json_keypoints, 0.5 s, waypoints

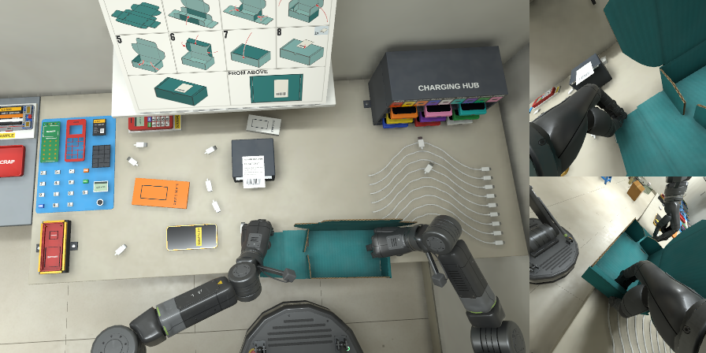R 448 -203 848, 1 -10 -99, -6 99 -10, 4, tips 17 34 123, 23 54 123, 6 52 121, -10 44 55, -22 41 51. L 511 111 838, 11 -18 -98, -98 11 -13, 0, tips 13 -43 122, 24 -47 125, 4 -50 126, -10 -41 61, -21 -40 55. Base. Camera 420 125 1984, 22 -1 -98, -6 -100 0
{"right": {"points": [446.8, -190.6, 967.0, 448.8, -214.8, 848.9, 447.2, -191.1, 846.4], "thumb": [17.3, 34.2, 123.0], "index": [23.2, 53.9, 122.9], "middle": [5.9, 52.2, 121.3], "ring": [-10.1, 43.9, 55.1], "little": [-21.9, 41.4, 51.3]}, "left": {"points": [497.7, 133.0, 955.6, 500.7, 112.3, 837.0, 520.4, 110.0, 839.6], "thumb": [13.3, -43.3, 121.9], "index": [24.3, -47.2, 124.7], "middle": [4.5, -49.9, 126.2], "ring": [-9.7, -41.3, 60.8], "little": [-21.5, -39.9, 55.3]}, "base": [0.0, 0.0, 0.000]}

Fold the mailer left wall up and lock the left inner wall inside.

{"right": {"points": [447.5, -191.8, 956.5, 448.4, -213.2, 838.0, 447.2, -193.3, 836.1], "thumb": [19.3, 60.2, 111.9], "index": [21.6, 45.9, 119.6], "middle": [5.3, 47.1, 118.7], "ring": [-10.2, 43.7, 56.0], "little": [-21.2, 41.0, 52.1]}, "left": {"points": [496.0, 133.6, 975.3, 498.4, 112.9, 856.7, 518.1, 110.8, 859.1], "thumb": [15.1, -47.8, 121.3], "index": [23.2, -45.8, 124.4], "middle": [5.3, -44.6, 123.6], "ring": [-9.7, -41.9, 58.4], "little": [-21.5, -41.0, 53.4]}, "base": [-0.2, 0.0, 0.000]}
